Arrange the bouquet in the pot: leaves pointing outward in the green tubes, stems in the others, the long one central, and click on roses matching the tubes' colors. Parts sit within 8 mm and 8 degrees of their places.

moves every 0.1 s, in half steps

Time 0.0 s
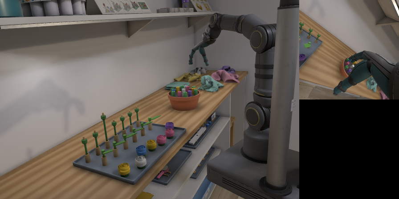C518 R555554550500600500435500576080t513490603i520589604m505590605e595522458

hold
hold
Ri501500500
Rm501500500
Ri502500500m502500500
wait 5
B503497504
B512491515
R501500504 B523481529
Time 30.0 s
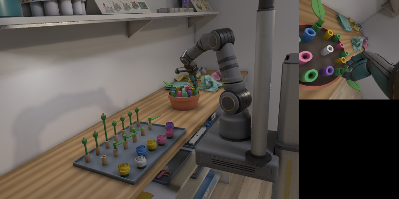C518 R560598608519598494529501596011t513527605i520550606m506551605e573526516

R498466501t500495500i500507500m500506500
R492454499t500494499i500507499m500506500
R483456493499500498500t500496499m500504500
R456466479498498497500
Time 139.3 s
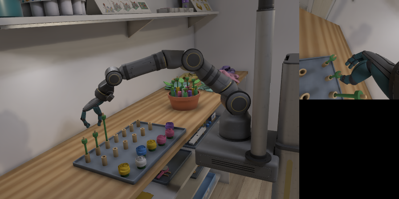C518 R434596482500600501400500499031t512517605i521561605m505561605e537541498

R500508503
R500506503
R501504502
R501502502
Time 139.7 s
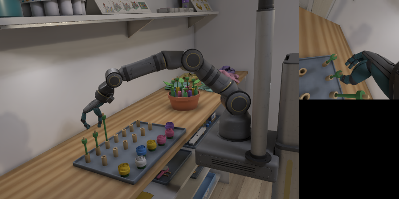C518 R434598482500600501400500499031t512517605i521561605m505561605e537542498

hold
hold
R501512504498500501500
R502524506
R502536506497500500500
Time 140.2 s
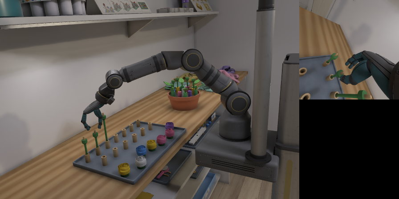C518 R434600482500600500400500499031t512517605i521561605m505561605e537542498

R501538504
R500534503
R501526502t500504500i499497500m500498501
R501516502t500506500i499494500m500496501
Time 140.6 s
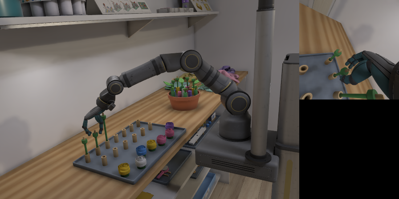C518 R434606482500600500400500499030t512518605i520560605m505561605e536543498

R501508502m500495500
R501504502t500505500i500494500m500494500
Rt500504500i500494500m500494500
Rt500504500i500494500m500495500
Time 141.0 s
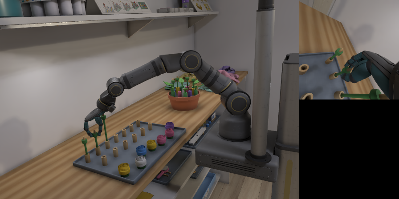C518 R434607482500600500400500499018t512524605i520554606m505554606e536543498

Rt500502499i500498499m500499499
Rt501508498i500498499m500498499
R501496502t501513496i499496498m500496498
R502478503t501513496i499494498m500494497
